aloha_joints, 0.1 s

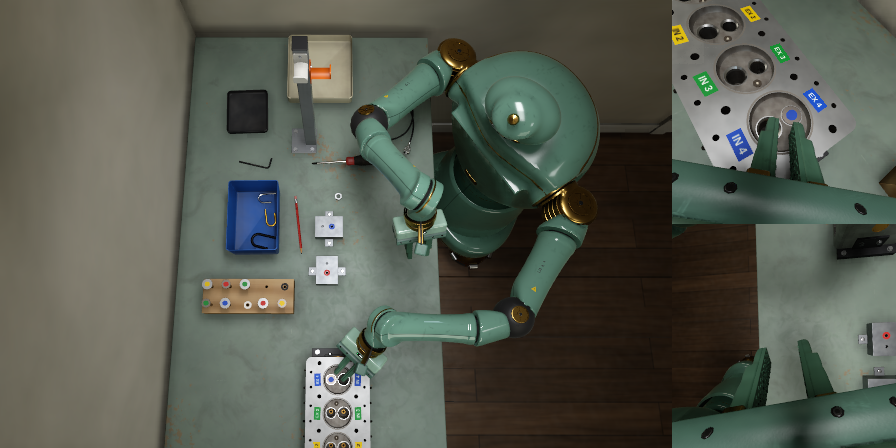R joints 119 -4 -58 78 -136 124 -26, 518 122 271, 14 38 -91, 92 -39 -2, 30. L joints 116 29 -94 64 -142 75 -144, 819 259 132, 69 17 -71, 23 -97 0, 13. Torso joints 142. Base. Camera 801 202 1447, -13 -20 -97, -83 55 0
[2.020, 0.503, -1.636, 1.121, -2.481, 1.314, -2.519, 0.12, 2.074, -0.070, -1.006, 1.358, -2.375, 2.161, -0.461, 0.27, 0.142, 0.000, 0.000, 0.000]

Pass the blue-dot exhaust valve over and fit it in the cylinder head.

[2.100, 0.514, -1.641, 1.142, -2.403, 1.426, -2.604, 0.27, 2.074, -0.071, -1.007, 1.358, -2.375, 2.162, -0.460, 0.27, 0.142, 0.000, 0.000, 0.000]
